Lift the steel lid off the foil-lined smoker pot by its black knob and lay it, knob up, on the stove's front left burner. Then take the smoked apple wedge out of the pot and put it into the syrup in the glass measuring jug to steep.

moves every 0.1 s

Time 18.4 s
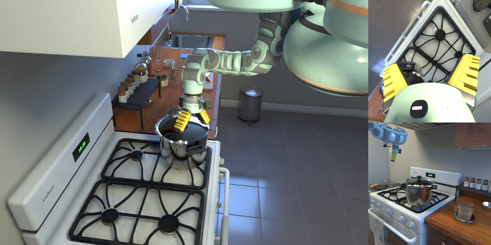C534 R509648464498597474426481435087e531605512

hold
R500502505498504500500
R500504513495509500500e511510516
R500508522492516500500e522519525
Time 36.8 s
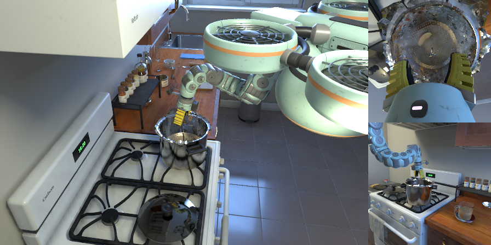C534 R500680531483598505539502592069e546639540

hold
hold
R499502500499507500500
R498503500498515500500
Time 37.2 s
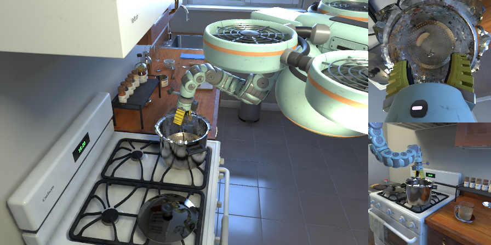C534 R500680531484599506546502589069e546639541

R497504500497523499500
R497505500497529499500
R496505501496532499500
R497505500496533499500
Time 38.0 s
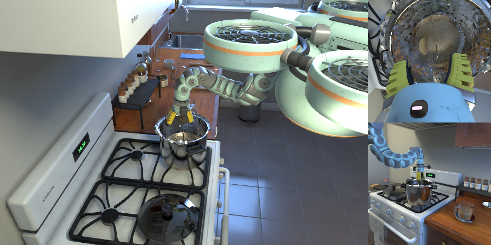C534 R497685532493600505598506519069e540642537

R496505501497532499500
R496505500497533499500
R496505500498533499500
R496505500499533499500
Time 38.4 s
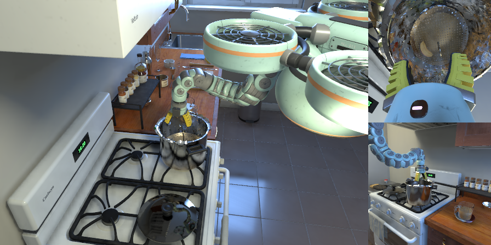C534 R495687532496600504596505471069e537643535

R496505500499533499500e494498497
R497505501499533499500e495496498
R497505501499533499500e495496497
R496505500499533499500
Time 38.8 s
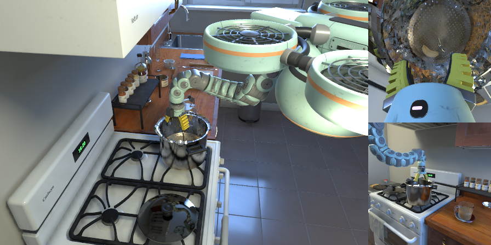C534 R494689532500600503571502430069e534642534

R496507500499533498500
R496510500500531498500
R498518501500524499500
R500527500500516500500
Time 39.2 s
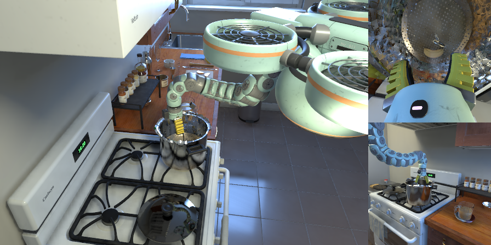C534 R492695532503600501539500408069e532644531

R501533500
R501534500500502500500
R501528500
R500521500
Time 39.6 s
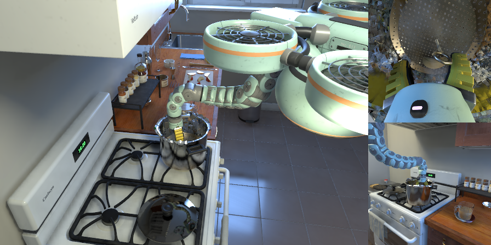C534 R492707532504600500534499406069e531650528

R500511500
R500504500
hold
hold
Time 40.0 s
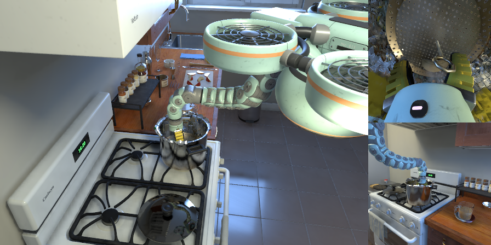C534 R492710532503600501535499406069e531652527

hold
R499500498500499501500
R498501496
R498502494500499501500
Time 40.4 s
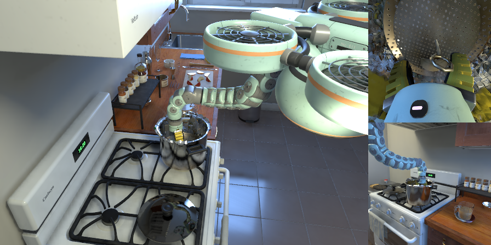C534 R492710531502600501536500407069e532652527

R498502494500499501500
R498501495499499502500
R498501495
R498502495500499501500
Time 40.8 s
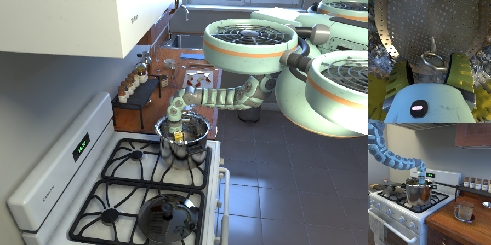C534 R491711528500600500537500407069e532653526

R498503495500499501500
R499504498
R500505500
R500506500
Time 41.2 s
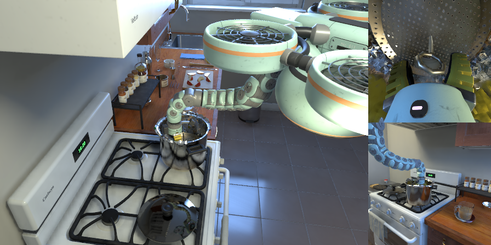C534 R491712527499600500538500407069e532653525

R500506500
R500506500
R500506500
R500506500
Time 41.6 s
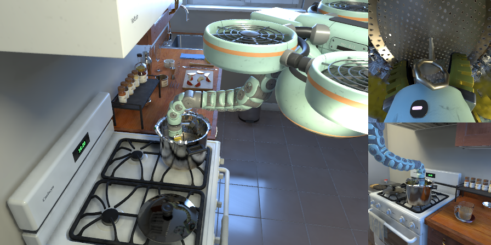C534 R491716528499600500538500407069e531655524

R500505500
R500505500
R500505500
R500504500
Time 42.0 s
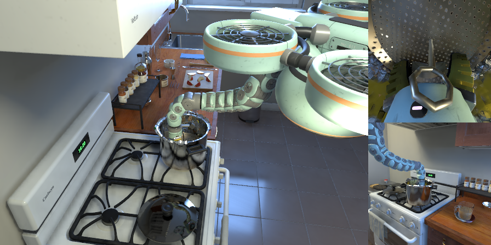C534 R491718527500600500538500407069e531656523

R500504500
R499504500
R500500500
hold
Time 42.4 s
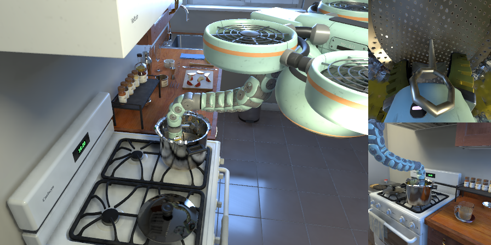C534 R491718528500600500538500407069e531656523

hold
hold
hold
hold
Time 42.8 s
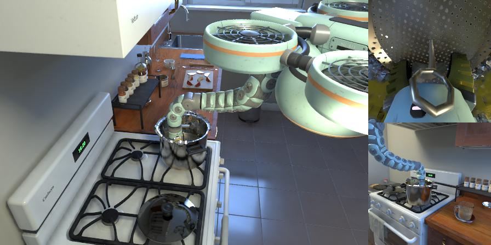C534 R491718528499600500538500407069e531656523

R499499501
R499499501500500500485
R499499501
hold
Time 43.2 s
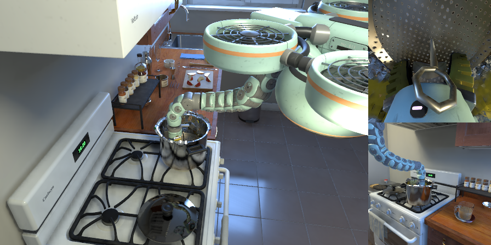C534 R490718528500600500538500407067e531655523

hold
hold
hold
hold
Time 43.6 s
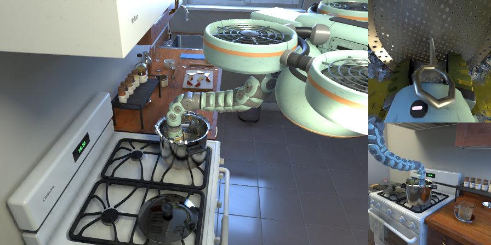C534 R490717528499600500538500407059e531655523

R500499500500500500495
R500496500
R500490500
R500485500
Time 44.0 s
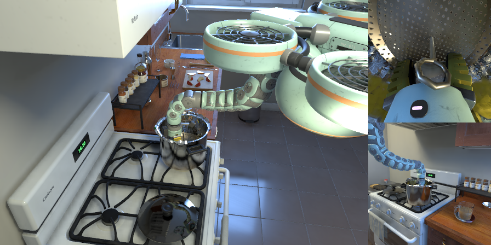C534 R490714528499600500538500407059e531655524

R501479500500500500500
R500473500
R500468501
R500465500
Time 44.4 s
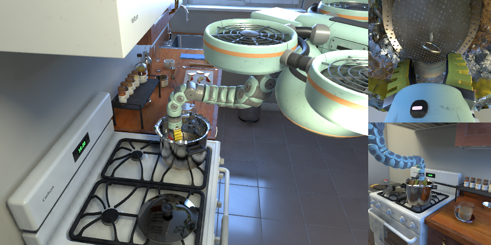C534 R490702528498600501538501407059e533649528

R500466500
R499469500
R500476500
R499483500
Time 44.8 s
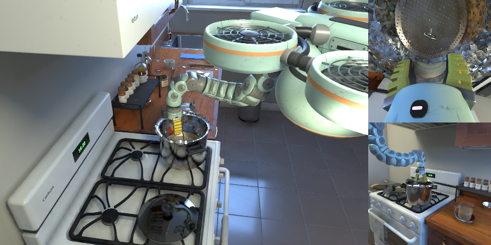C534 R490690528498600501538501407059e532643531

R500492500
R500497500
hold
hold
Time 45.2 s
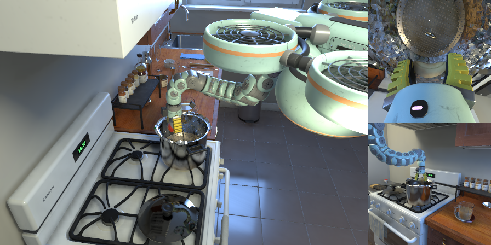C534 R490689528499600500538501407059e532641531

R501489505503499503500
R501478512506498506500
R502470522509497508500
R502469530510497509500
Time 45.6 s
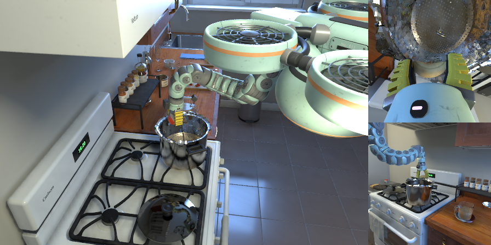C534 R491679534490599510540514409059e535637535

R504474542510496508500
R505482551509495507500
R506487556508494506500
R507488557508494506500
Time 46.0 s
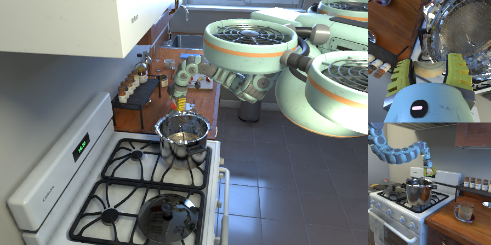C534 R493672556479596521544528415059e543632544

R506487557508495506500
R506487557509495506500
R506487557509495505500
R506486557509495505500
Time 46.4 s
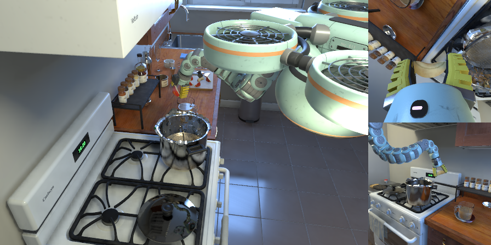C534 R496667579471591529548541422059e549631551

R506486556509495505500
R507486557509495505500
R507486557509495504500e495504518
R506485558509495503500e489500520
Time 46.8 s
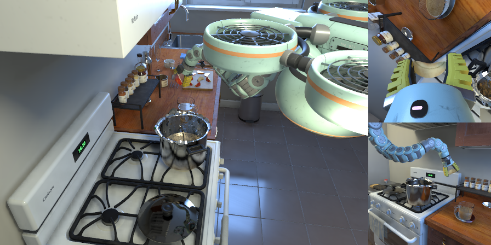C534 R499662602464586536551551431059e548631557

R505482559509495504500
R506484558509496503500
R507487552508497502500
R505488547507496502500
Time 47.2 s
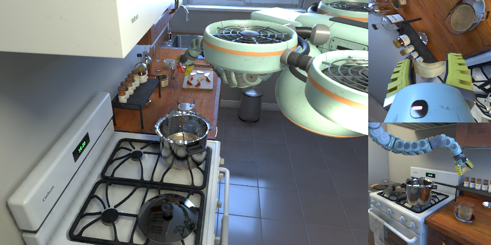C534 R501656626458580542553559440059e541623565

R504489538506497502500e498477524
R504491530505498502500
R502495518504498501500
hold
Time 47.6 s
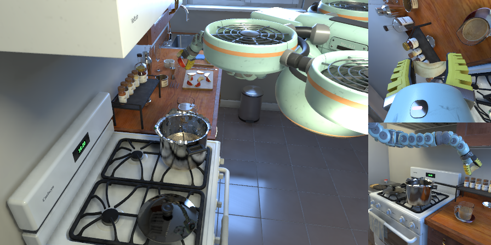C534 R502653637455577545554564446059e541614574

hold
hold
hold
hold
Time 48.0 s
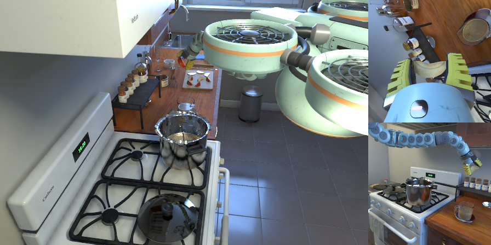C534 R502653636455577546554564446059e541614574

hold
R499499500
hold
hold
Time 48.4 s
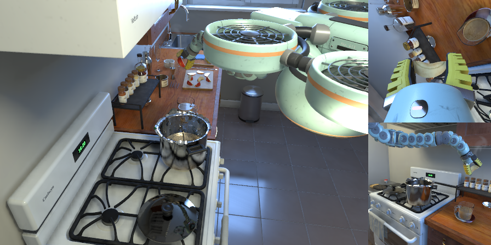C534 R502653636455577546554564446059e541614574

hold
hold
R500504500e499502500
R500509500e500508500
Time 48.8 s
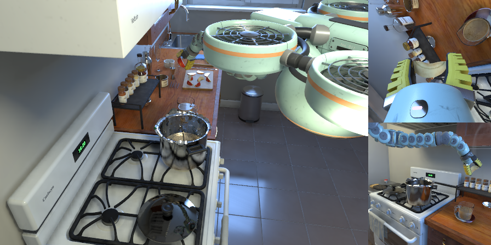C534 R502654636454576546554564446059e540614574

R500516500e500515500
R501521500e500521500
R500526500e500524500
R500526500e500524500
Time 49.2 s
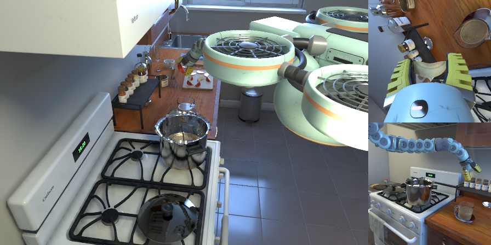C534 R502664636455577546554564446059e540622574

R500523500e500522500
R500519500e500520500
R500517501e500519500
R500521500e500521500
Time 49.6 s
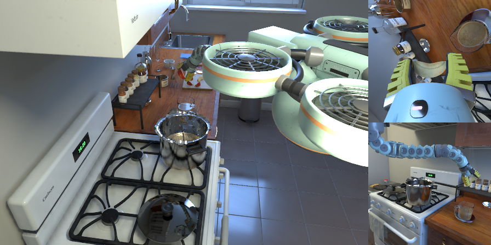C534 R502672637455576546554564446059e541631574

R500520500e500520500
R500520500e500520500
R500520500e500521500
R499519500e500519500
